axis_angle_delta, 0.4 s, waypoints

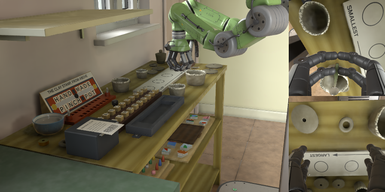R 423 -249 100, 0 0 -100, 0 100 0, 126, tips 18 -74 147, 18 74 147, -18 74 147, -18 -74 147. L 398 -4 88, -1 -3 -100, 93 -37 0, 0, tips 18 7 130, 18 -6 130, -18 -10 130, -18 10 130. Base. Camera -60 1404 453, 39 -87 -31, -91 -40 -3

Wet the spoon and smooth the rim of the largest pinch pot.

right position: 0.0 0.0 0.0; rotation: -0.96 0.28 0.07 0.1
left position: 0.1 0.1 -0.1; rotation: -0.79 0.32 0.52 0.1; thumb: 0.0 -0.1 -0.1; index: 0.0 0.1 -0.1; middle: 0.0 0.2 -0.1; ring: 0.0 -0.2 -0.1
base: 0.0 0.0 0.0
